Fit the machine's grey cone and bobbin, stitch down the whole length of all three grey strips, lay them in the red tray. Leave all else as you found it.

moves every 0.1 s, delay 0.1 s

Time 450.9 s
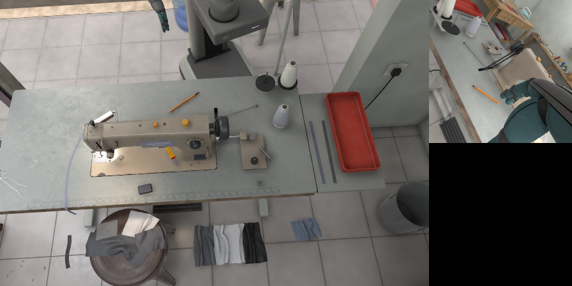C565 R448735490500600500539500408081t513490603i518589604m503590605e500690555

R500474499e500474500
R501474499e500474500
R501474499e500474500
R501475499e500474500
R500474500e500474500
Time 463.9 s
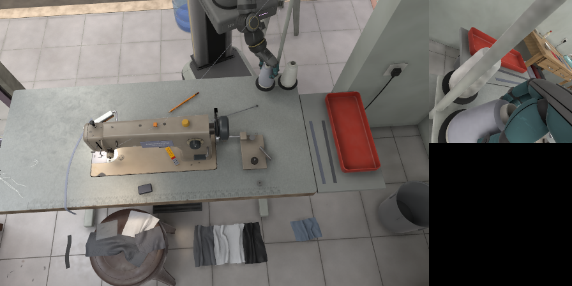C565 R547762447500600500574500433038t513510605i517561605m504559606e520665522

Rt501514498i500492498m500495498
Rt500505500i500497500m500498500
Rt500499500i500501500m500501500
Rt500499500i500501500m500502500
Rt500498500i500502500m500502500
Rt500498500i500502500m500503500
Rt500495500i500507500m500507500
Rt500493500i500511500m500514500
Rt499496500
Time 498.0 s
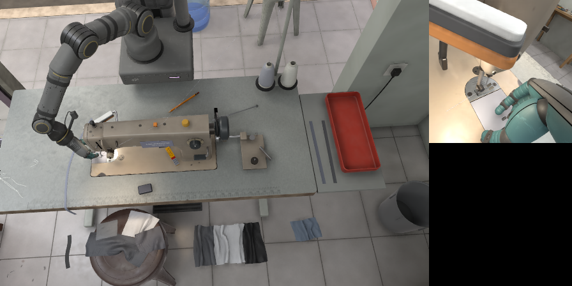C565 R381791381525592532552515416017t513518604i513559605m505536562e396696429

R492486502i501500500
R491490502i501495500
hold
hold
hold
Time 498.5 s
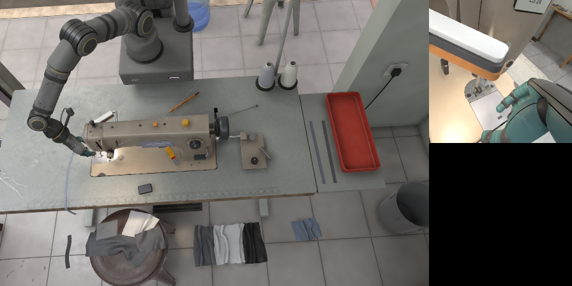C565 R378787381524591532552516416019t513518604i512562606m505536562e396694430

hold
R500499501500503497500t500502500i500497499
R501499503500506493500t500503500i500494499
R502498505500511489500t501507499i501491498m500500498
R502498506501514486500t500501500i500499500m500500501
R502498507501516484500t500504499i500497499m499500500
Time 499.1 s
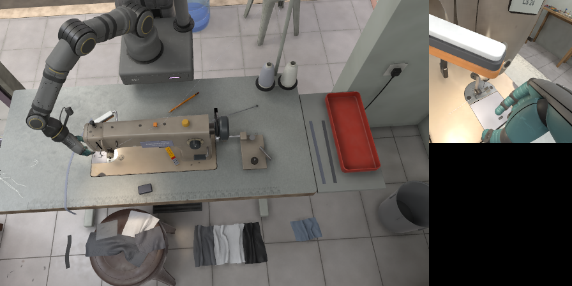C565 R379786382534589530546512412012t513522604i513555604m505536561e393694431

R502498508500517482500t500498501i500503501m500500501
R502498508500517482500
R503498508500517482500
R503498508500517483500t500499500
R503499508500517483500
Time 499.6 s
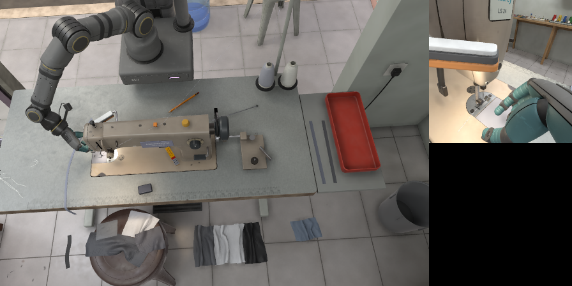C565 R381785385559578520527504404014t513521605i513557605m505536562e388695434

R503499508500517482500
R503499508500517482500
R503499509501517482500
R503498508501517483500
R504499508500517483500
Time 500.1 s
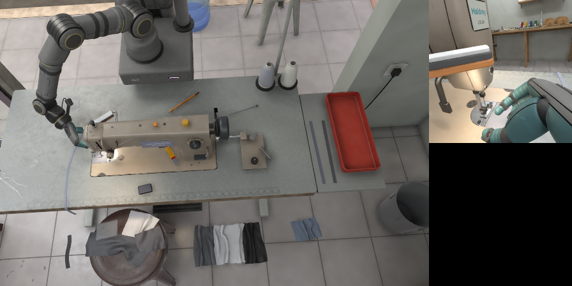C565 R383784388582557500500501400014t513520605i513558605m506536562e382697440

R504499508500517483500
R505499509500517482500
R504499509500517482500e492504508
R505499509500517482500
R507499508500516483500
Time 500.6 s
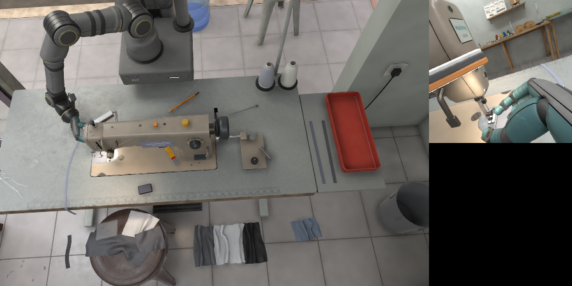C565 R385783391591537480477503403014t513520605i513558605m506536562e378698444

R515498505500514486500
R524498501500510489500
R530497498500506494500
R531497498
R528497501
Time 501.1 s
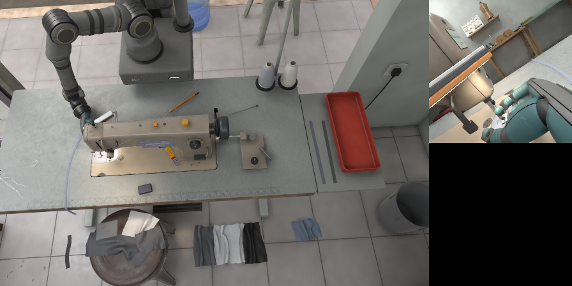C565 R392782392591519463461509409014t513520605i513558605m506536562e377698445

R524497504
R515495510
R507493516
R501490520
R499488520500500499500
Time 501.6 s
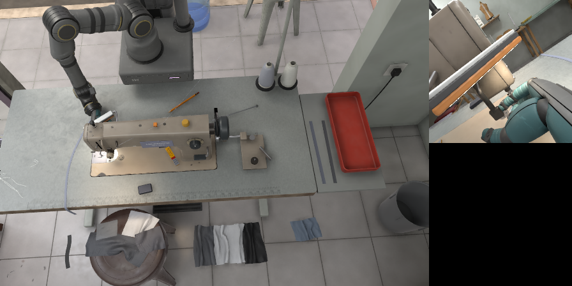C565 R401780395591519462460510409016t513520605i513560606m506536562e379695446

R499486519
R499485516i501492499
R499489510i501492499
R499494505i501492499
Ri501492498
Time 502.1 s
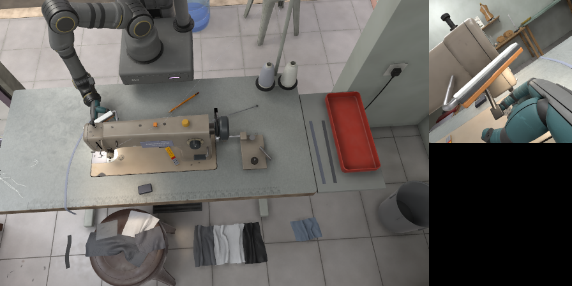C565 R401775402591518462460510409016t513520605i512561606m506536562e380689450

Ri501492498
Ri501492498
hold
hold
Ri500494499
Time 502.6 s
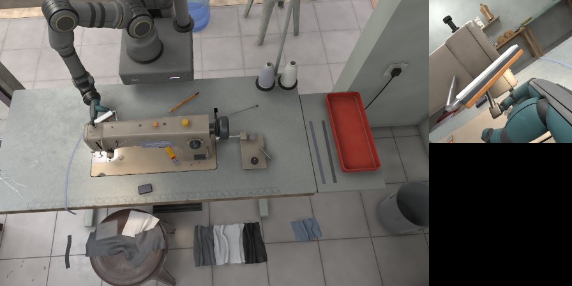C565 R400774402591518462460510409014t513520605i513558605m506536562e380689450

R494502501
R484507501500500501500
R471511504501499505500i501496500
R462512508503499512500i501498500
R458510511504498518500i500503501
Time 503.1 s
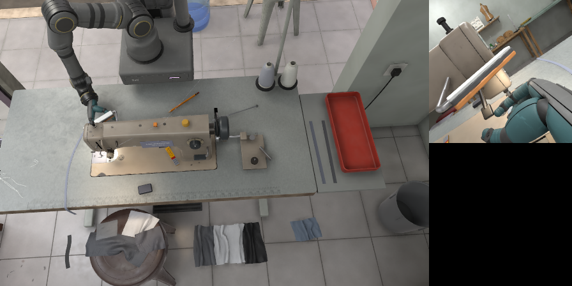C565 R394777403590521463460509409012t513520605i513553604m506536562e378692450

R459508513505498522500i500505501
R460506513505498523500i499505501
R461506514505498523500
R462506514505498523500
R463506513505498523500
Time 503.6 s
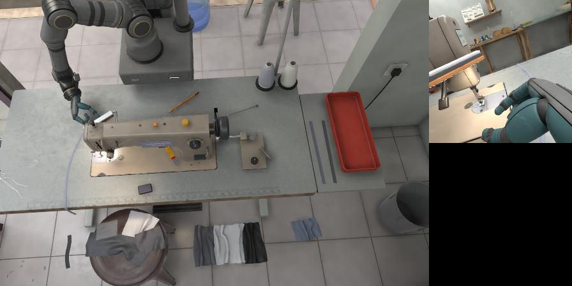C565 R379781408582547467461504408014t513520605i513558606m506536562e379688452

R468506511505498520500
R475504509504499516500
R484503506503499510500
R492501503501500506500
hold
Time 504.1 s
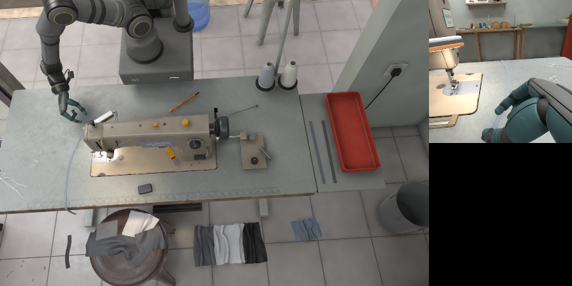C565 R365784413567569473462499407015t513520605i513558606m506536562e380686453

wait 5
R501500499
hold
hold
R503508492
R505515486
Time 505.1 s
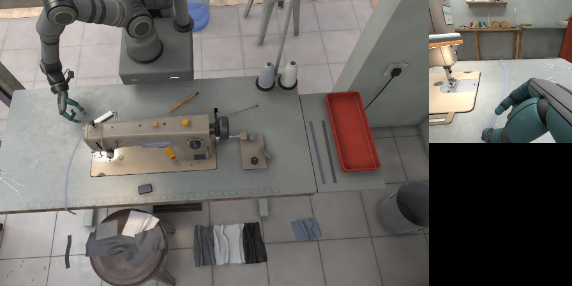C565 R365784414565571473462499407015t513520605i513558606m506536562e380686453

R506520483
R505519486
R504516491
R502513495
R501508498
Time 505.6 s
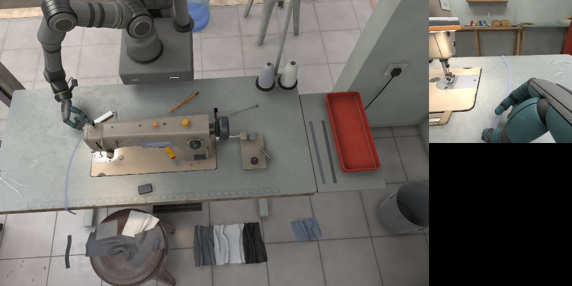C565 R366791408565571473463499407015t513520605i513558606m506536562e378691451

R500504500
hold
Rt499504500i500496500
Rt498505500i500494500
Rt498506500
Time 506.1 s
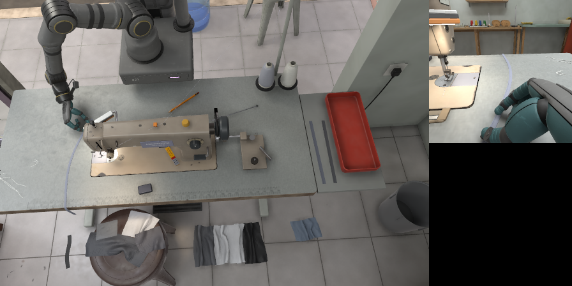C565 R366793408565571472463498407013t514521605i513558606m506536562e378692450

R501502500t498505500i500492500
Rt498505500i500492500
Rt498505500i500493499
Rt498502499
Rt499506498i501491497m500500499
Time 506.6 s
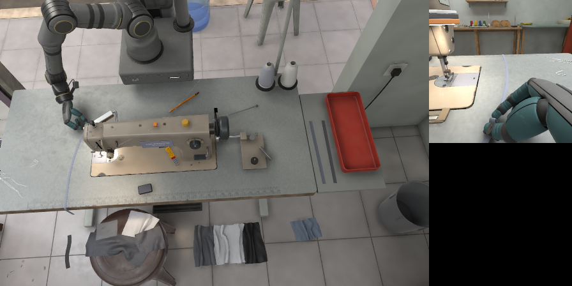C565 R366793408565571472462498407002t515528605i514549606m506536562e378692450

Rt499507498i501492498m500500497
hold
Rt498504499m500500497
Rt498505499m500500497
Rt498504499
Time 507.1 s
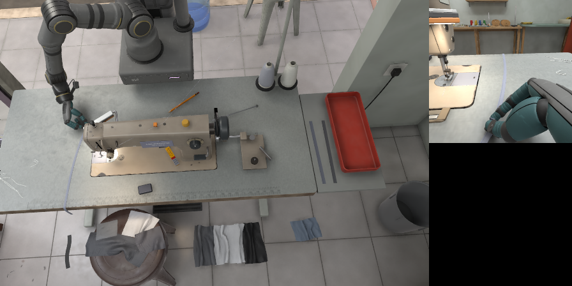C565 R367793408565571472462498407000t515531604i514544605m506536558e378692450

Rt498503499i500498499
R501500500t498502499
Rt498501500i500499500m500500501
R500499500t498503499i500497499
Rt499505499i501495499
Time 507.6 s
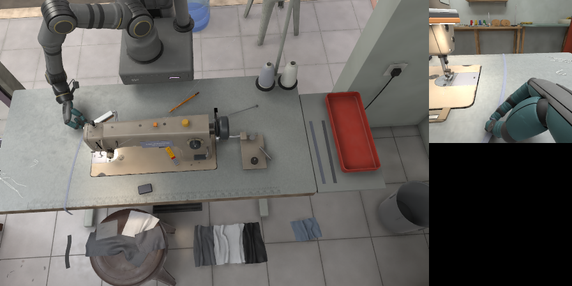C565 R367793408565571473462499407000t515531604i514545605m506536557e378692450

R500499499m500501499
R500498499t499504499
Ri501496499
R501494500
R501490500
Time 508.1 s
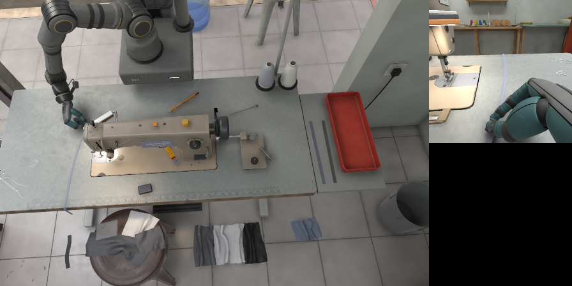C565 R367792408565571473462499407000t514531604i514544606m506537557e378691450

R501482498500499500500
R501476495499497500500
R501466492498495500500
R501460490498494500500
R501461490498494500500
